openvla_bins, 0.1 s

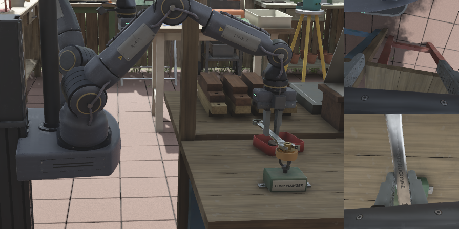R 280 47 1593, -3 96 29, 98 -3 21, 19. L -158 -217 1950, -2 96 29, -20 -29 94, 110. Base. Camera 629, 2 -96 -29

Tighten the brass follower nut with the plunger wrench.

130 128 128 128 133 129 0 128 128 128 128 128 128 255 128 128 128
